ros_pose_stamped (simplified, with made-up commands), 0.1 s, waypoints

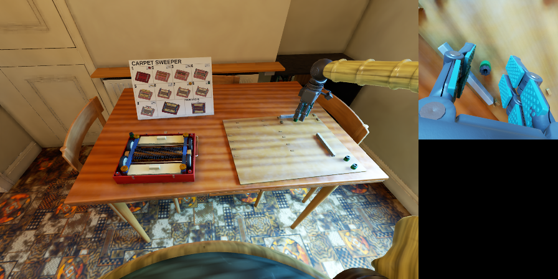R 787 -592 835, 1 1 -100, -62 78 0, 46. Base. Head -8 44. Camera 131 -13 1374, 71 -10 -70, -15 -99 0
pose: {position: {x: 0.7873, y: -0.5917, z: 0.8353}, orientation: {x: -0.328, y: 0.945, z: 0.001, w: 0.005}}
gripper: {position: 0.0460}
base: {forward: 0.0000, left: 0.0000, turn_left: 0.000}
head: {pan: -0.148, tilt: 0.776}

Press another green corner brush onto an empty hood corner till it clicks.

pose: {position: {x: 0.7860, y: -0.5912, z: 0.8232}, orientation: {x: -0.329, y: 0.944, z: -0.001, w: 0.006}}
gripper: {position: 0.0302}
base: {forward: 0.0000, left: 0.0000, turn_left: -0.001}
head: {pan: -0.151, tilt: 0.776}
